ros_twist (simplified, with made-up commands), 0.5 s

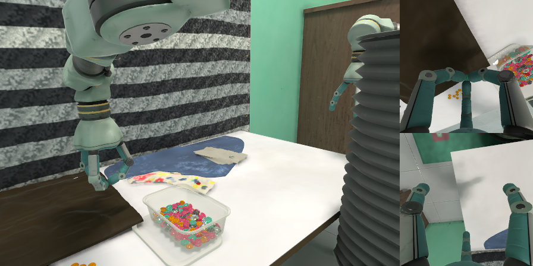R 509 -197 171, 0 0 -100, 36 93 0, 142, tips 0 -82 147, 71 41 147, -71 41 147. L 478 580 89, 0 -1 -100, 18 -98 1, 8, tips 0 12 132, 10 -6 132, -10 -6 132. Camera -76 581 335, 90 -36 -26, -38 -92 -4

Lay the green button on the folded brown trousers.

right_twist: {linear: {x: 0.000, y: 0.000, z: 0.000}, angular: {x: 0.00, y: 0.00, z: 0.00}}
right_gripper: {position: 0.142}
right_thumb: {thumb_x: 0.000, thumb_y: 0.000, thumb_z: 0.000}
right_index: {index_x: 0.000, index_y: 0.000, index_z: 0.000}
right_middle: {middle_x: 0.000, middle_y: 0.000, middle_z: 0.000}
left_twist: {linear: {x: 0.008, y: 0.031, z: -0.119}, angular: {x: 0.00, y: 0.00, z: 0.01}}
left_gripper: {position: 0.000}
left_thumb: {thumb_x: 0.000, thumb_y: 0.000, thumb_z: 0.000}
left_index: {index_x: 0.000, index_y: 0.000, index_z: 0.000}
left_middle: {middle_x: 0.000, middle_y: 0.000, middle_z: 0.000}
